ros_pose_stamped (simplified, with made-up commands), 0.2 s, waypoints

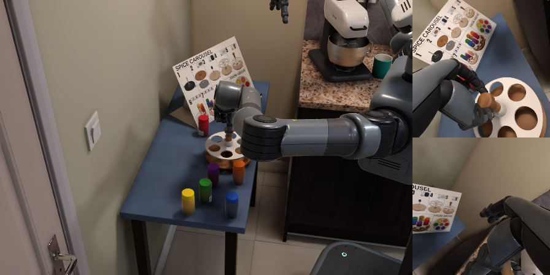R 532 -220 423, 0 0 -100, 64 -77 0, 96, tips 17 -13 122, 29 106 123, 6 107 125, -18 107 121. L 561 79 125, 0 0 -100, -59 81 0, 12, tips 20 -26 123, 25 -65 124, 6 -44 70, -13 -40 62. Camera -71 1255 1059, 42 -69 -59, -86 -51 -1
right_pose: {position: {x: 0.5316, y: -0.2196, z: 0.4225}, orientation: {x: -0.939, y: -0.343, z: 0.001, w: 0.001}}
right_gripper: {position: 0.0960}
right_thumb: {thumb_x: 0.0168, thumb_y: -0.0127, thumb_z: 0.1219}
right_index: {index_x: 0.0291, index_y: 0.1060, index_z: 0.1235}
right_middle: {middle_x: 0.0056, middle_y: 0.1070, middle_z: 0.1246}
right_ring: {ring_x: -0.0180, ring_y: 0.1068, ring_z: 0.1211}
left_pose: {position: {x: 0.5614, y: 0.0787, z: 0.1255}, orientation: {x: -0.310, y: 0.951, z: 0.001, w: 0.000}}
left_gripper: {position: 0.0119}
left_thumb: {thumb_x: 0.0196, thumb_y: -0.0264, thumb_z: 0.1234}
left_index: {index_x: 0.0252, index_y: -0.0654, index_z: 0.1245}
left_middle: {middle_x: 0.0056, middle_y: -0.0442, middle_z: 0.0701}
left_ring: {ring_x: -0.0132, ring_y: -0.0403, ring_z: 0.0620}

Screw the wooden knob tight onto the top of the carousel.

right_pose: {position: {x: 0.5317, y: -0.2203, z: 0.4223}, orientation: {x: -0.940, y: -0.342, z: 0.001, w: 0.001}}
left_pose: {position: {x: 0.5608, y: 0.0759, z: 0.1253}, orientation: {x: -0.184, y: 0.983, z: 0.001, w: 0.000}}
left_gripper: {position: 0.0000}
left_thumb: {thumb_x: 0.0204, thumb_y: -0.0581, thumb_z: 0.1112}
left_index: {index_x: 0.0232, index_y: -0.0348, index_z: 0.1106}
left_middle: {middle_x: 0.0056, middle_y: -0.0442, middle_z: 0.0671}
left_ring: {ring_x: -0.0132, ring_y: -0.0403, ring_z: 0.0590}
